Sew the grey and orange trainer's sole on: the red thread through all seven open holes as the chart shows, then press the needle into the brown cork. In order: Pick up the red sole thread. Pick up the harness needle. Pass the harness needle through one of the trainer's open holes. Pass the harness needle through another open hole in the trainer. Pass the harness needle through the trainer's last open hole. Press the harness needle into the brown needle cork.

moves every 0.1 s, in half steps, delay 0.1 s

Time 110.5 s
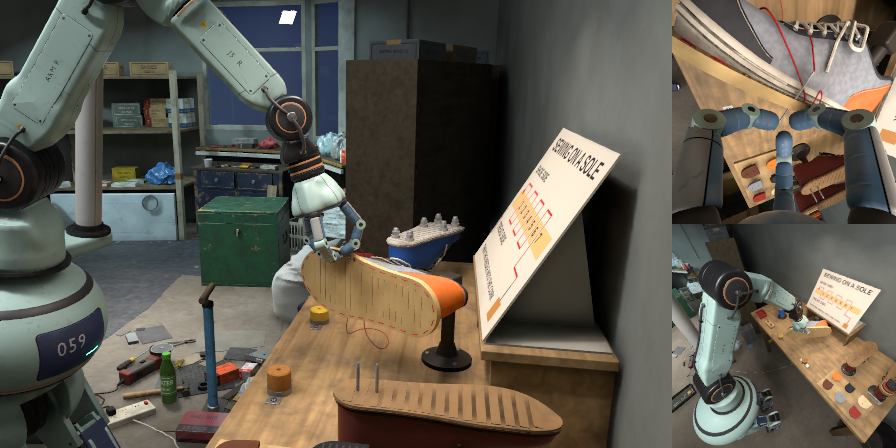C514 R503576499535593493566470431013t500485633i511508632m487508632e416461501

R500502500
hold
Ri502499501
Rt500505500i497497501m504498501
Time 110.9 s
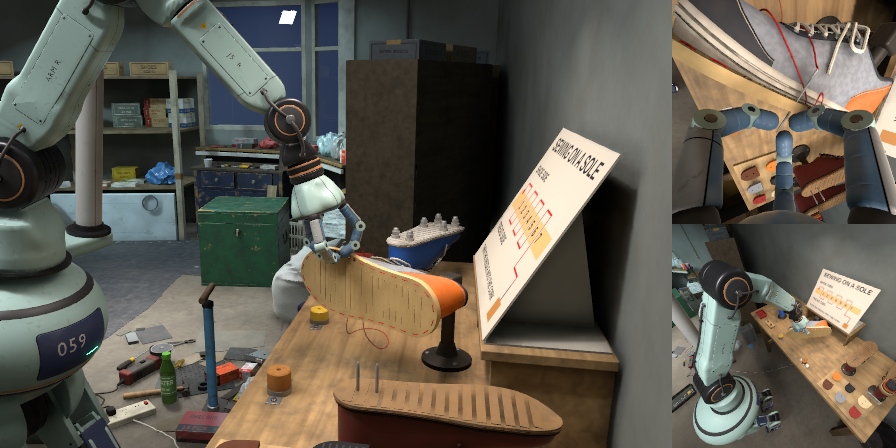C514 R502577498535593493565470430012t500485633i511507632m487508632e416461501

R501502503
R498504503t500505500i497497501m504497500
Rt500505500i496497500m505497499
Rt500505500m505497500
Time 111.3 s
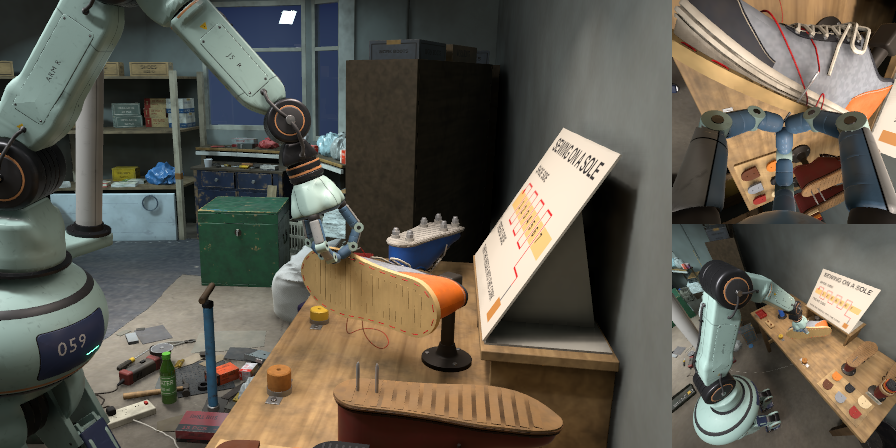C514 R502577499535593493565470430002t500491633i507505632m492505633e416461501

Rt500502500i497497500
Rt500502498i498497498m503498497
R502502501t500503497i496496496m504497495
Rt500503497m504497495
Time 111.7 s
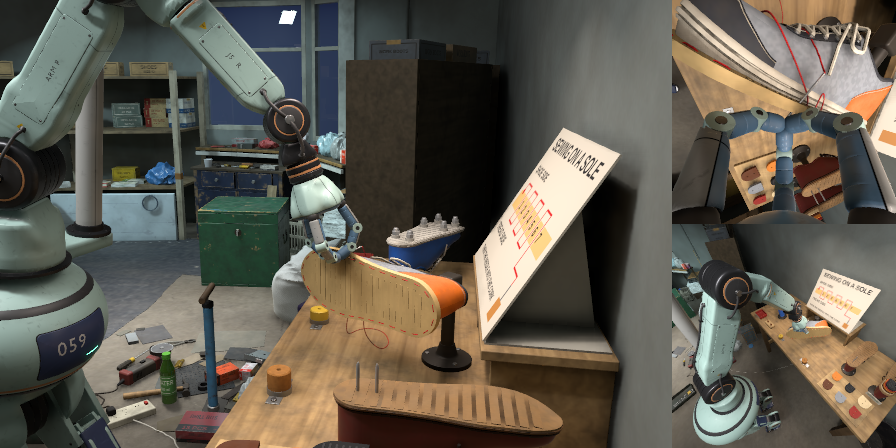C514 R502577499535593493565470430000t500493633i506505633m493504633e416461501

R498502499499500502500t500505497i495495496m506497496
R493500493495502507500
R487496486491504513500
R480494479485506519500
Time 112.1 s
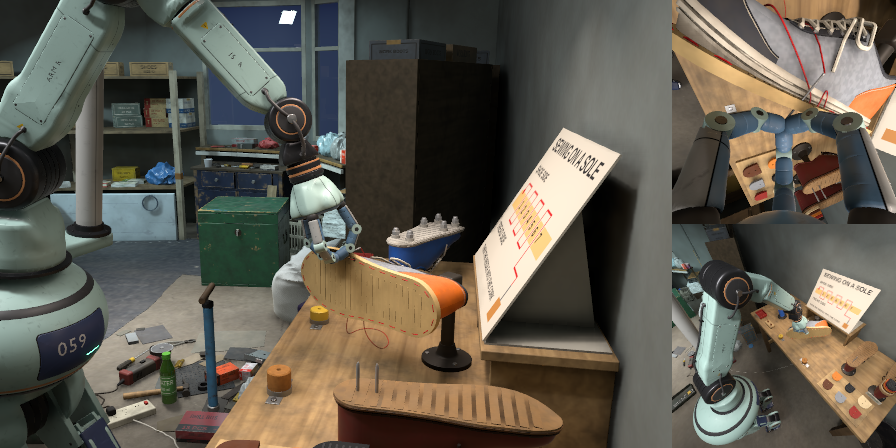C514 R501576497530595490566471431000t500493633i506505633m493504633e416461501

R474494475484508520500
R471494472490506515500
R466496472494504508500i495496496
R460498487
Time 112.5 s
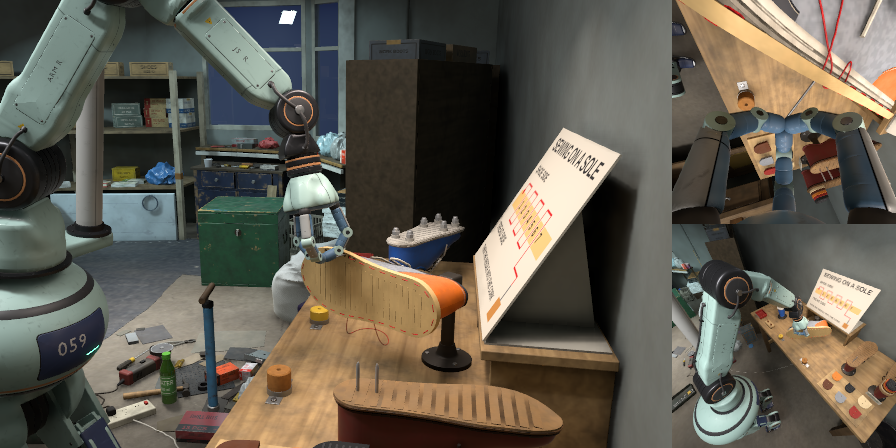C514 R494576491520596481566473430000t500493633i506505633m493504633e415460501

R461498504
R475498507
R493498503499500502500
hold
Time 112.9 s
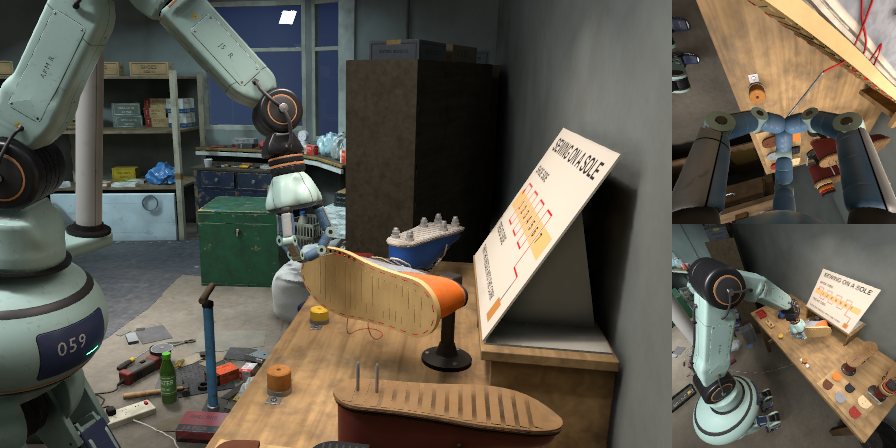C514 R488575492519596480566472430000t500493633i506505633m493504633e412458501

hold
hold
hold
hold
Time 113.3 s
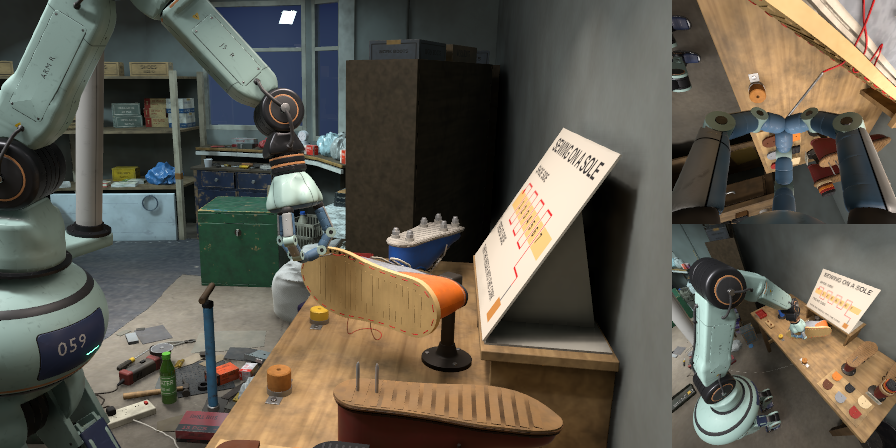C514 R488575492519596480566472430000t500493633i506505633m493504633e412458501

hold
hold
hold
R508502510
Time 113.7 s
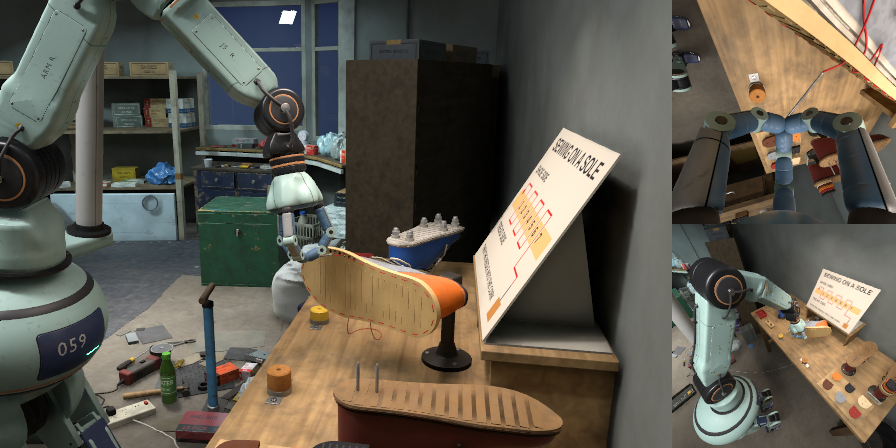C514 R488575492519596480566473430000t500493633i506505633m493504633e412458501

R514504519
R515504520t500504497
R516500516t500504498i496496497m505497497
R516500516501500498500t500503498m504498497
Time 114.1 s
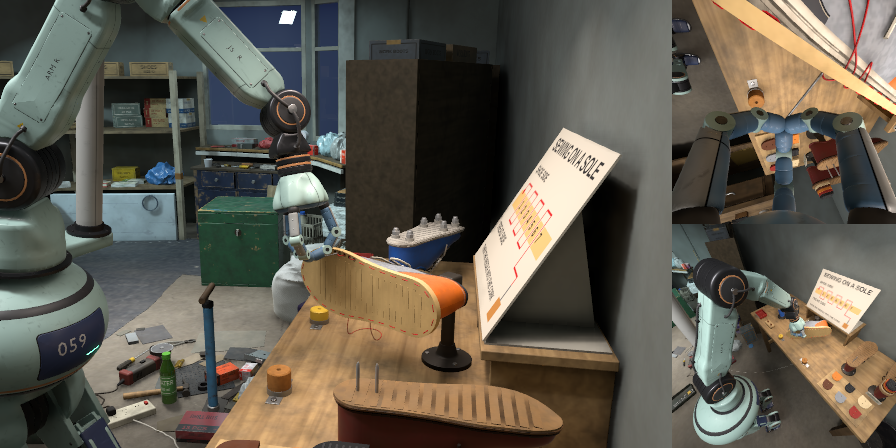C514 R491576495518596480566473430000t500493633i505505633m492504633e414460503

R522498520i498497497
R529498525i498497497
R529498525501500498500
R529498525502498497500
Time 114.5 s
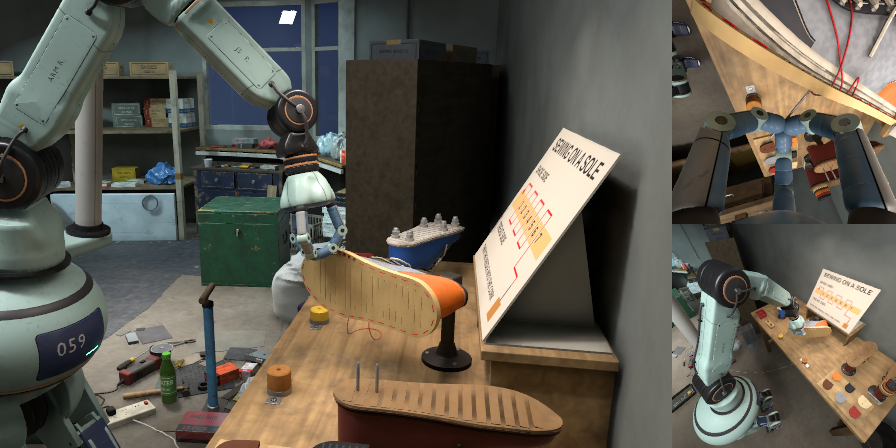C514 R495576499519596480566473430000t500493633i504505633m492504633e417461504

R526498523
R519498515
R510498510
hold
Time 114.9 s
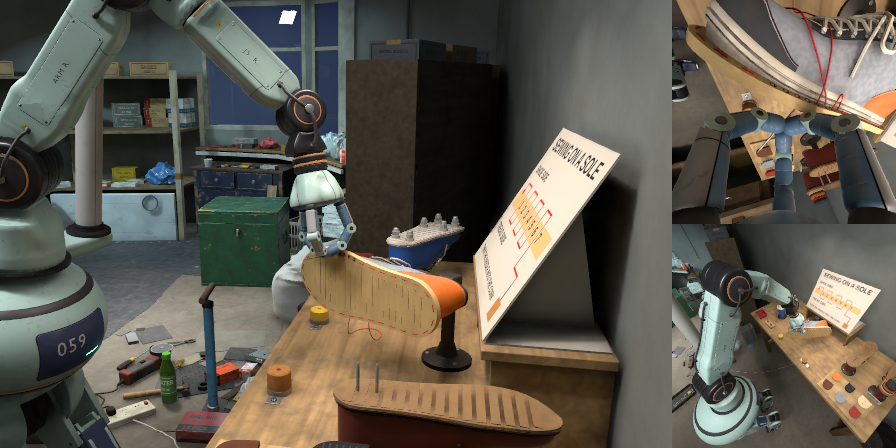C514 R498576501520596481566473430000t500493633i504505633m492504633e418462505

hold
hold
R513498506
R518498510
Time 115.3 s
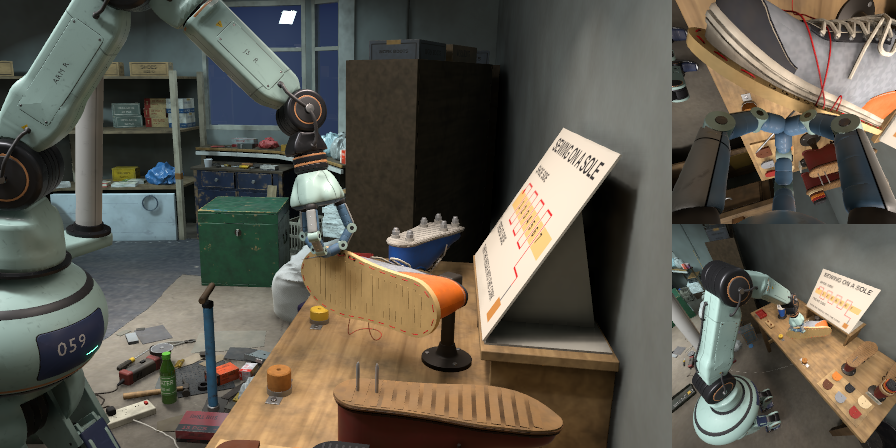C514 R498576502520596481566473430000t500493633i504505633m492504633e419463505

R516498509
hold
hold
hold
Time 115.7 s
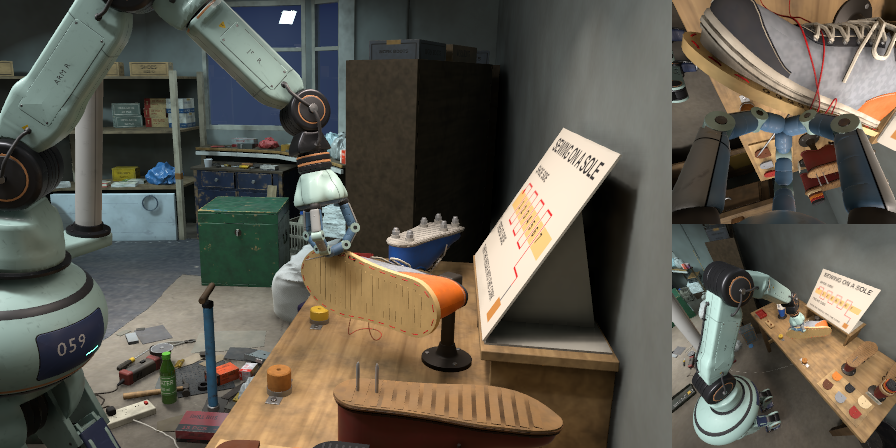C514 R499576502520596481566473430000t500493633i503505633m491504633e419463505

hold
R491494492500498500500t500504498m506497497
R479490478498488503500t500505497i498496496m507496496
R475492476494462515500
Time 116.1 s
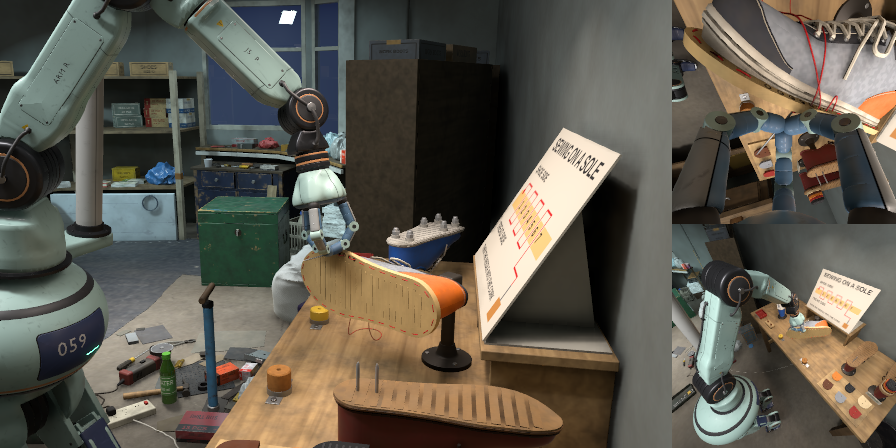C514 R497575500520596481569473433000t500493633i504505633m492504633e417461504

R482494480492434526500
R489494485494418530500
R489494488496416531500
R489492488499416529500
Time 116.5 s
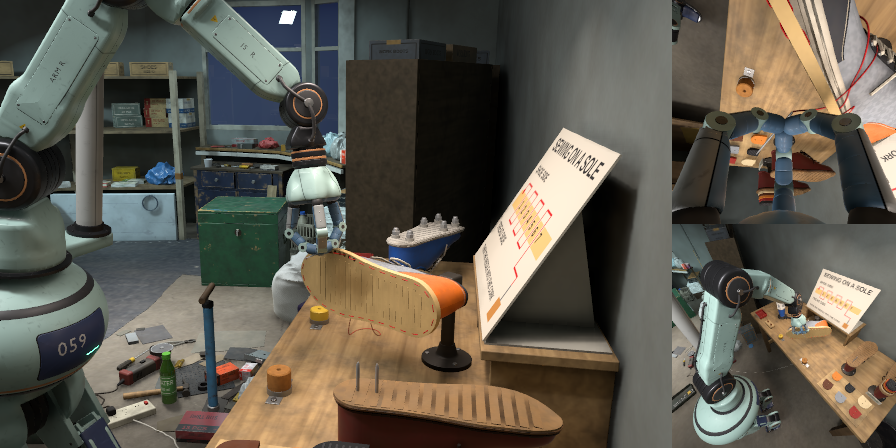C514 R494573496509598484598488483000t500493633i504505633m492504633e418462502

R489492488505414528500
R489492488508414527500
R491490489510412524500
R492490487515412520500
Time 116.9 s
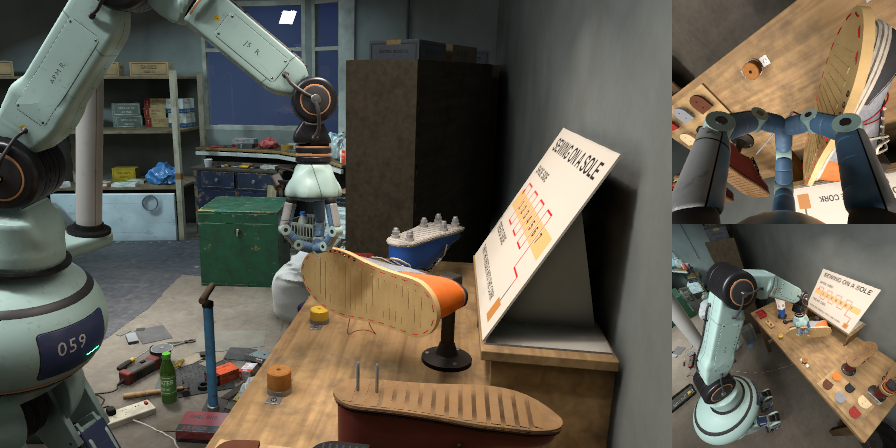C514 R491571494497600491588506547000t500493633i504505633m492504633e419463500

R490492486519414518500
R490492486522414518500
R489494488526414515500
R490500486531414512500
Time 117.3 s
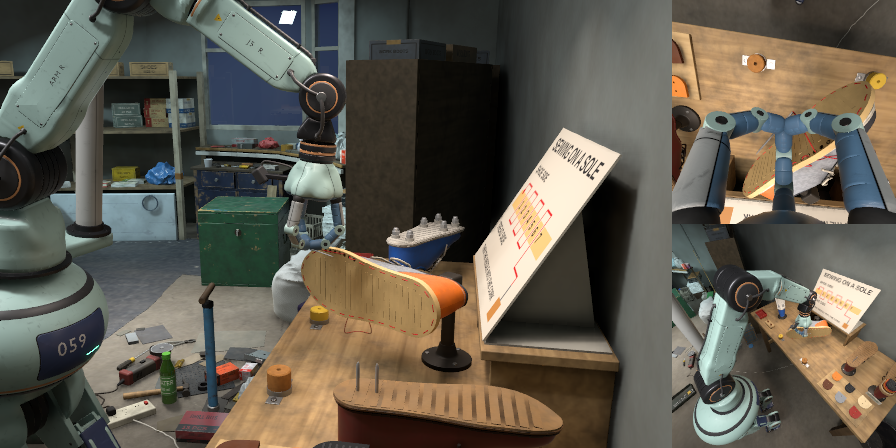C514 R489569492488599501547505588000t500493633i504505633m492504633e421465497

R492504487533416508500
R497510491535416505500
R499516494538418502500
R504518501540422498500
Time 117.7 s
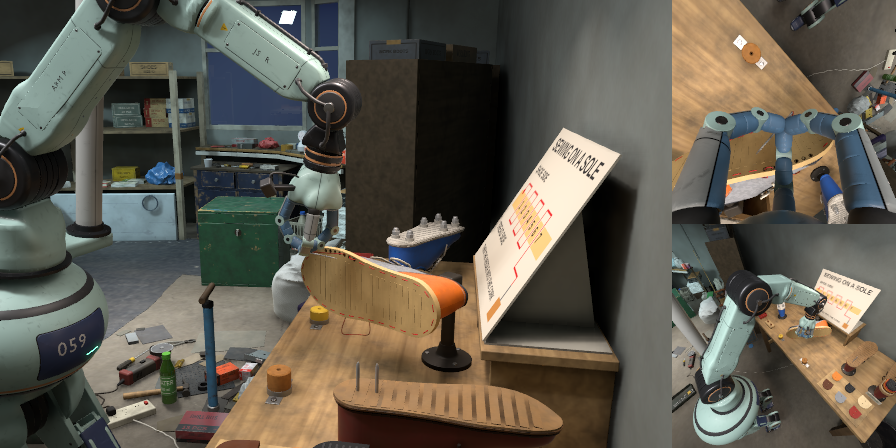C514 R487571490476596516479479595000t500493633i504505633m492504633e427470492

R508516503541424494500
R512514508535438492500
R514514512526456494500
R509510508515478496500
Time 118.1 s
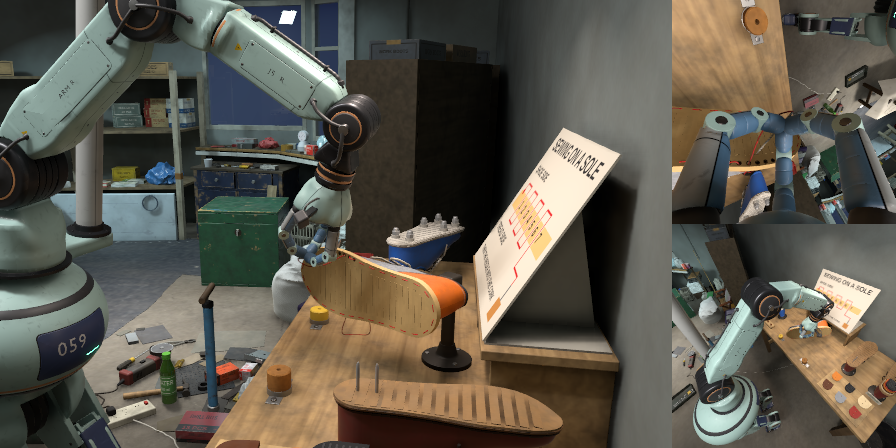C514 R489575492470591527438459567000t500493633i505505633m492504633e433477489

hold
hold
hold
hold
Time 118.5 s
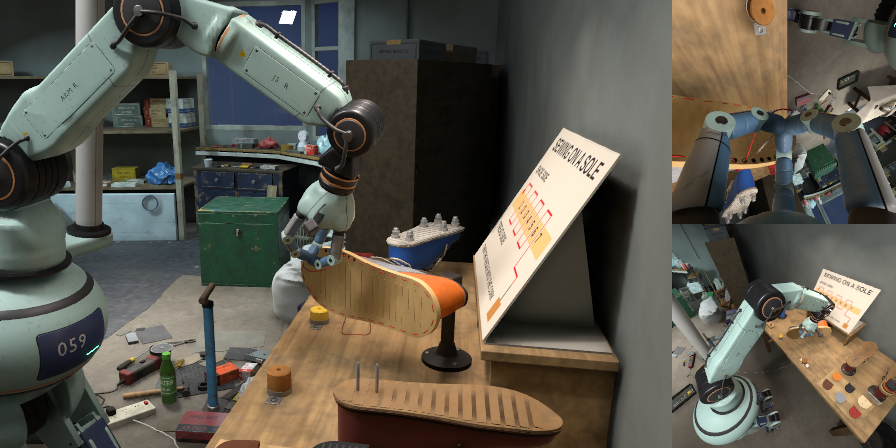C514 R489575492470591529436458565000t500493633i505505633m492504633e434478489

R506500502503496495500
R510498502507492490500
R509500504
R505502506
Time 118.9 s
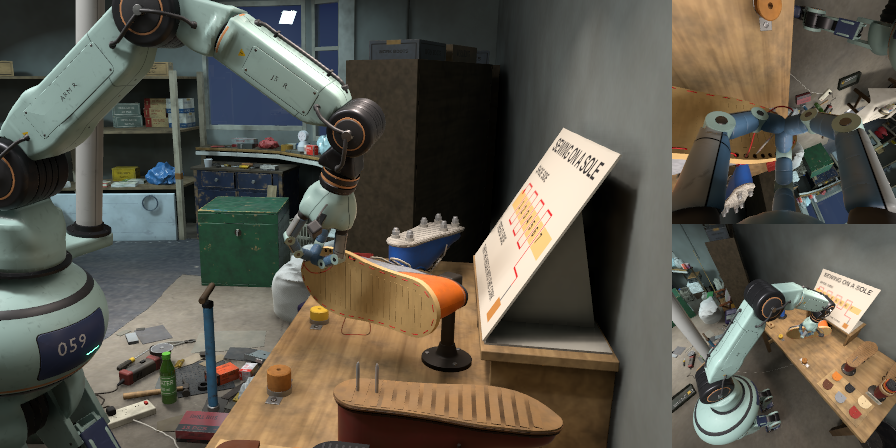C514 R491575493473591530432459561000t500493633i505505633m492504633e433478489

R503504509
R502504508
R502504508
R503502507
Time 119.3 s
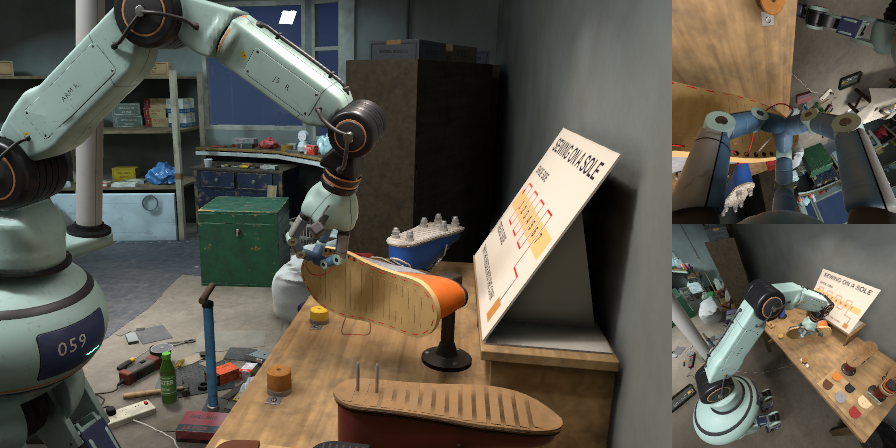C514 R492576494473591530432459561000t500493633i505505633m492504633e434478490

R507500507
R510500510
R515500513
R519498518
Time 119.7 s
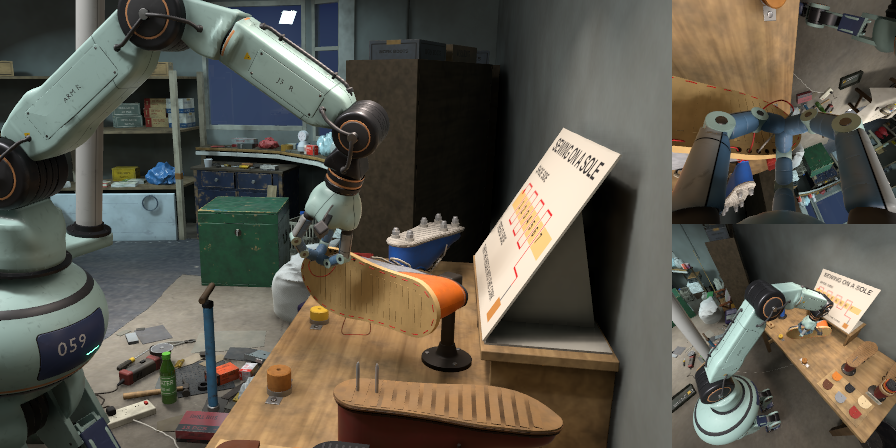C514 R494576497473591530432459561000t500493633i505505633m492504633e435479490

R524500521
R524500521
R519500518
R513500514
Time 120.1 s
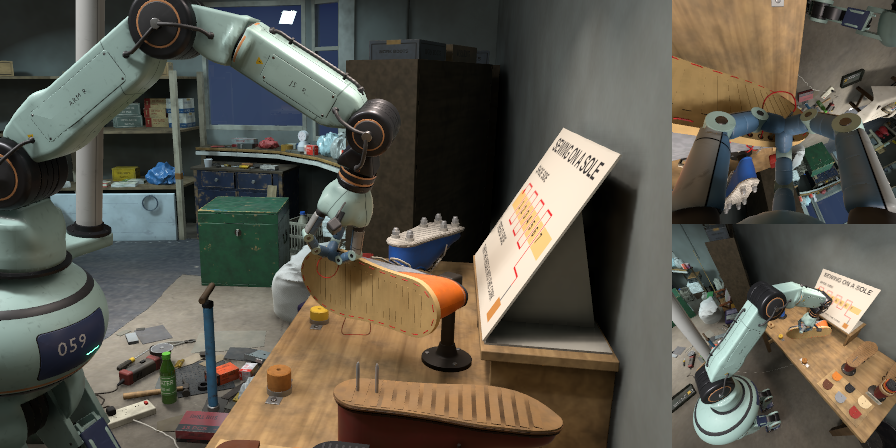C514 R499575501473591530432459561000t500493633i505505633m492504633e438482492

R507500507
hold
R502502501
hold
Rt500504497
Rt500501498i499497497m503498497
R502500501t500496499i504500499m498501499
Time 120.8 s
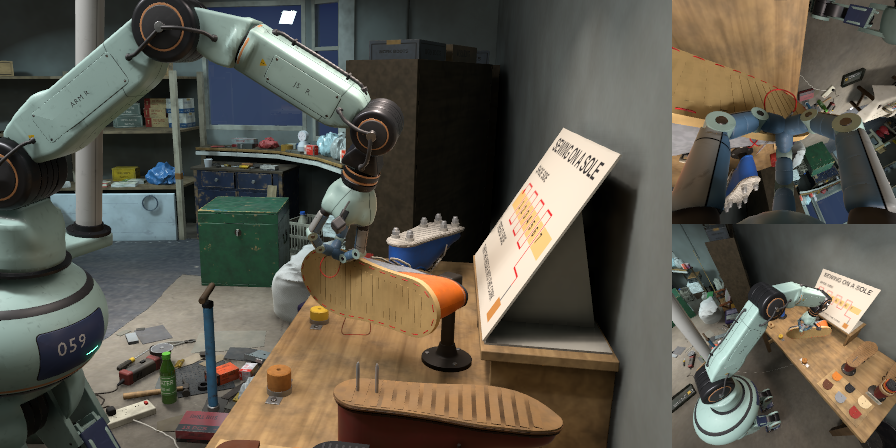C514 R499575502473591531432459561000t500493633i505505633m493504633e439483493

Rt500493500i507502500m495503500
R500500500t500493501i507502501
Rt500495501i505502501m495503501
Rt500498500m496502501
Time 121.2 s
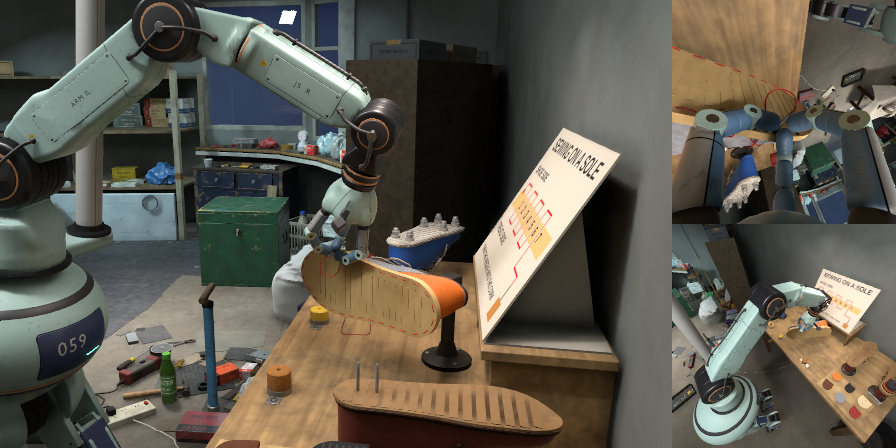C514 R500575502473591531432459561011t500486633i511507633m489507632e439483493

Rm496501501
R502496501m496501501
R502482504492496502500
R508468510482494502500m496501502
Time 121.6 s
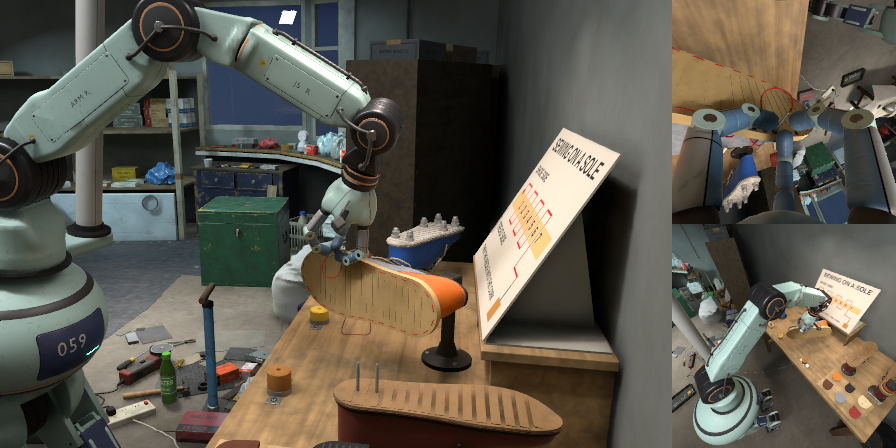C514 R500574502472592528431460561014t500485632i513507633m487508632e438482494

R527478535477494501500m500500501
R545498555477494501500
R532522542480494501500m502499499
R510534514484496501500
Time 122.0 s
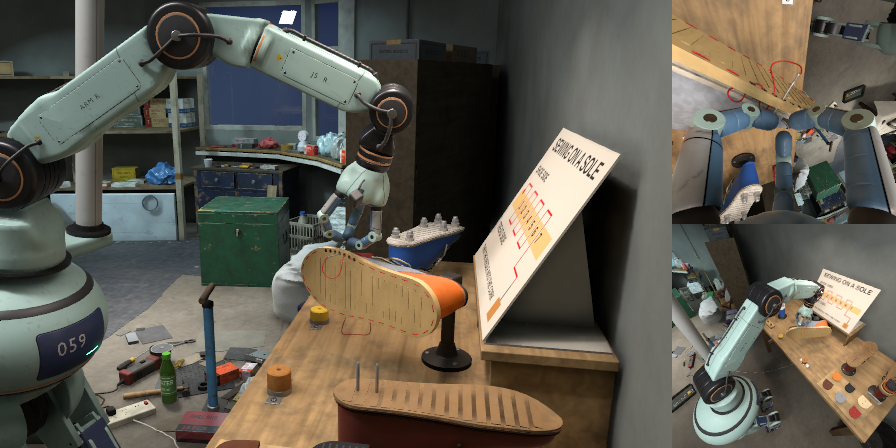C514 R506573510470595511429470564014t500485632i513507633m486508633e443487502

R498524499
hold
hold
hold
Rt500501500m501500500
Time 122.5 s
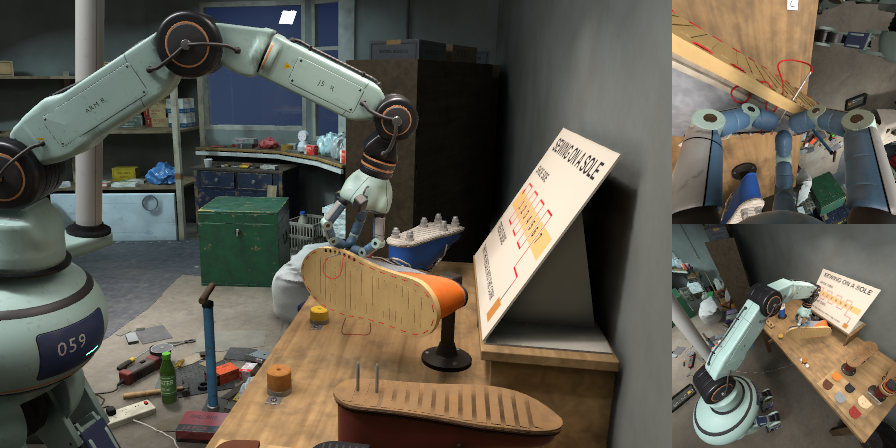C514 R506575510470595508429472564013t500485632i511508631m487507632e444488503

R501504498t500505500i497497501m504498500
hold
R501506498t500505500m504498500
Rt500505500i497497500m504498500
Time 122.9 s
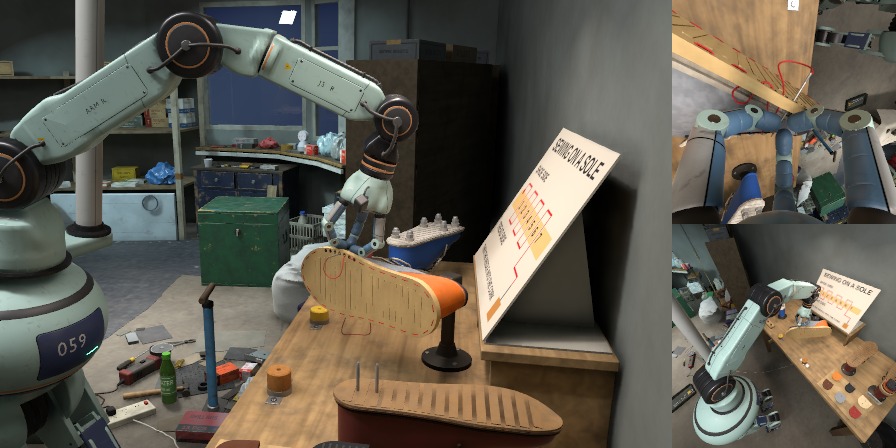C514 R507576509470595508429472564005t500489632i509506632m490506632e444489503

Ri497497501m504498500
Rt500500501i499499501m504497500
R498502499t500500499i501500500m505497499
Rm506497499
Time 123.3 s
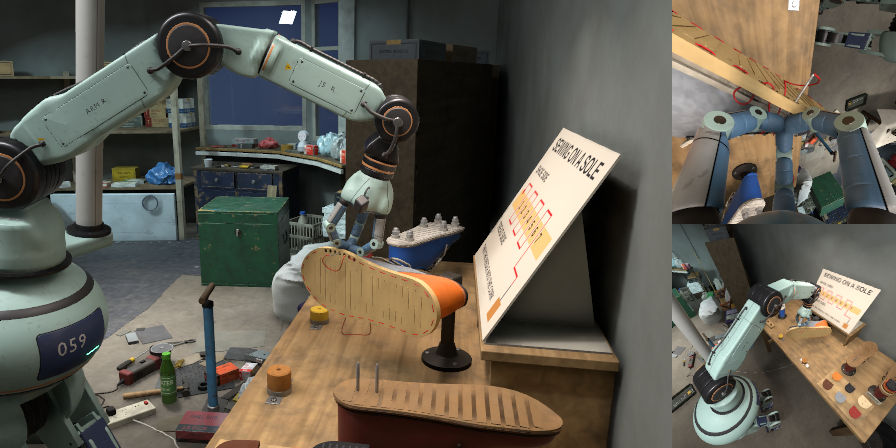C514 R507576509470595508429472564001t500491633i507505633m493504634e444489503

Rm506497499
Ri500499500m502499498
Rt500504498i496497498m505497495
Rt500507496i493495495m508495492
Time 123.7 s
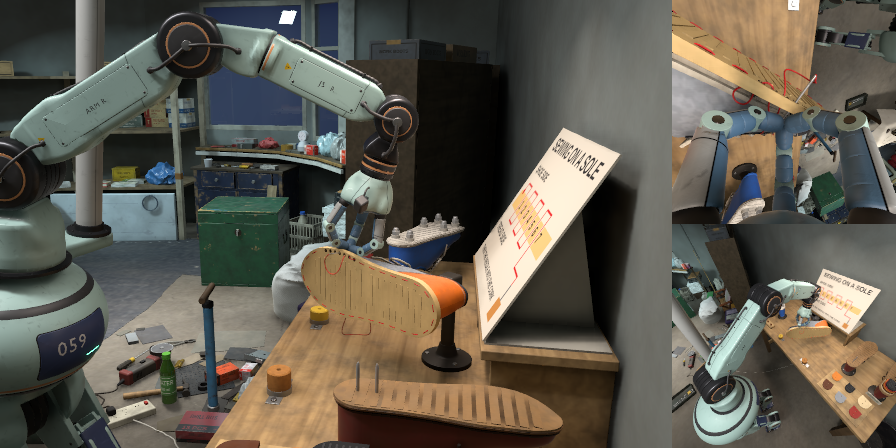C514 R506576509470595508429472564000t500491633i508505632m495503634e444488503

Rt500508495i491494494m510494491
hold
hold
hold
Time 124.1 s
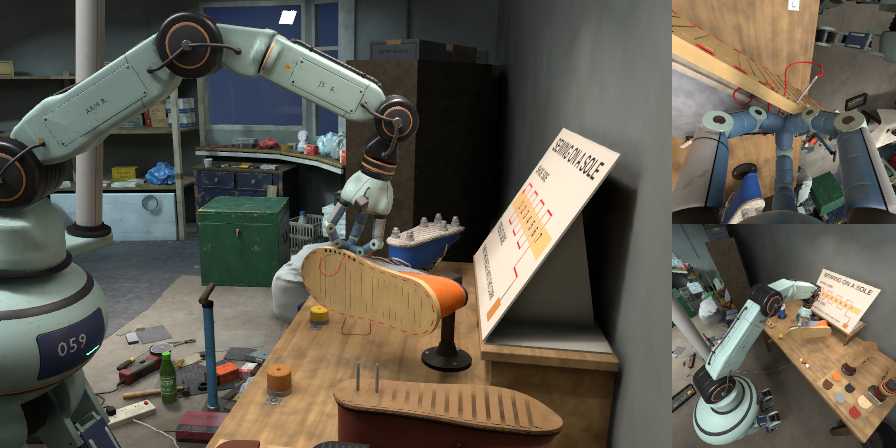C514 R507576509470595508429472564000t500491633i507504632m495503633e444488503

hold
hold
R507500507502502494500t500511492i488492490m514492487
R515500513502506490500t500514489i484490486m517490483
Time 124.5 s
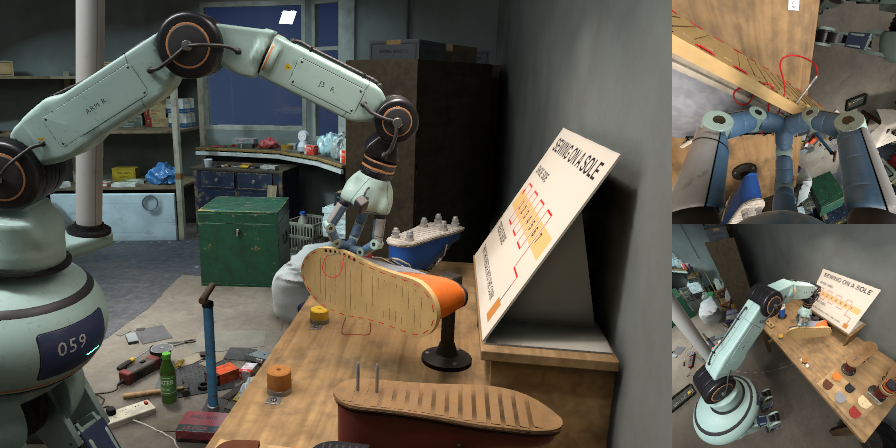C514 R507576509470595508429472564000t500491633i507505632m495503633e443488503

R521500519503510485500t500512491i486491488m516491485
R523498523504512481500t500509494i490494493m512493490
R523498523503510482500t500506495i493496495m509495493
R523500523502508490500t500504497i496498498m506497496
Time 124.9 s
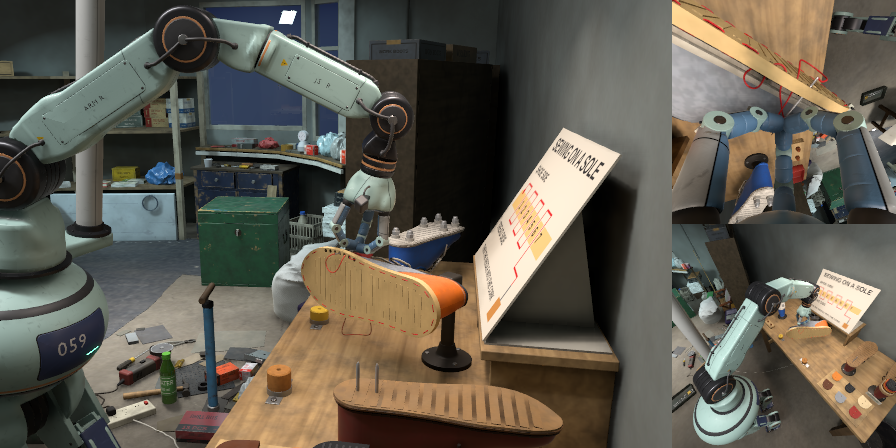C514 R512576514483598512431479569000t500492633i507504632m495502633e441485504

R523500526502504494500
R521500529
R504500532
R490500529
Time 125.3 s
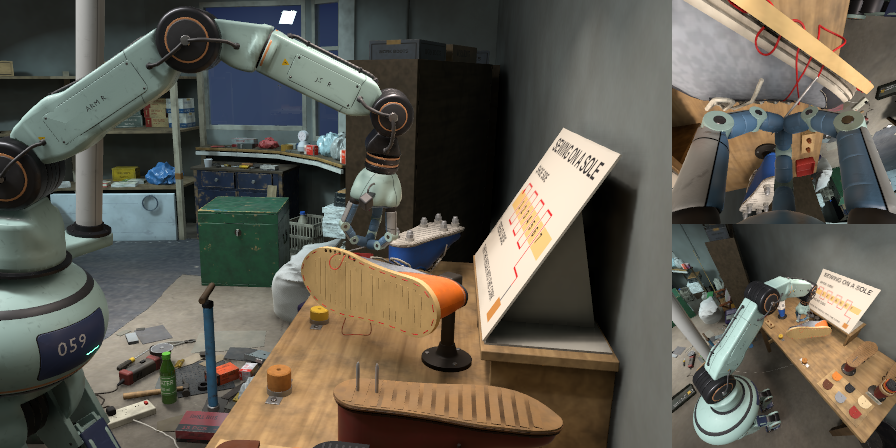C514 R516576520487598513431481570000t500492633i507504632m495502633e443487506

R489498516
hold
hold
hold
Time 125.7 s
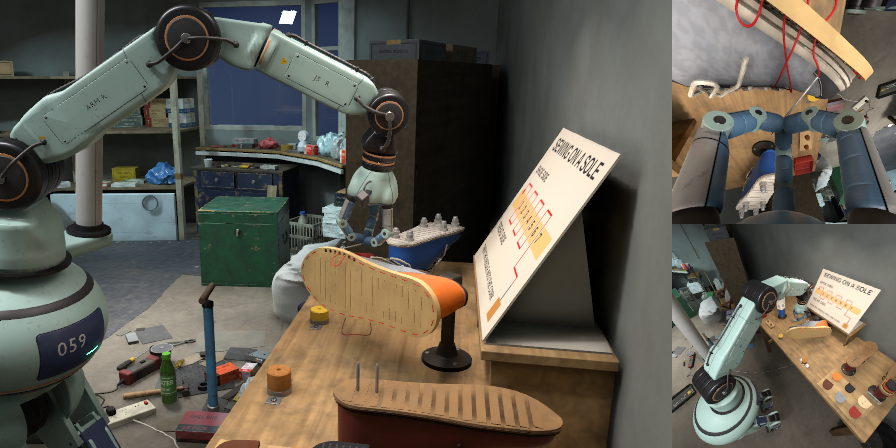C514 R515576523487598513431481570000t500492633i507504632m495502633e442485507

hold
R491500489
R483500476
R480498476
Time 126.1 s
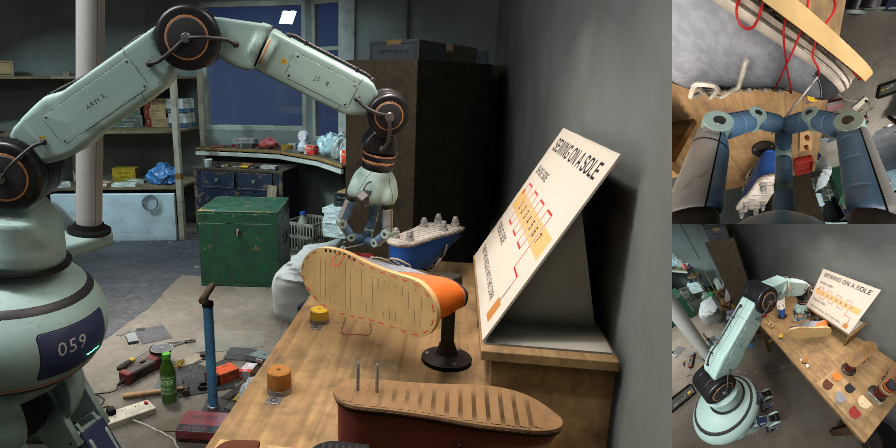C514 R513576521487598514431481570000t500492633i507504632m495502633e440484506

R483498483
R483500486499502502500
R479502481t500504497m506498496
R474500477i497498498
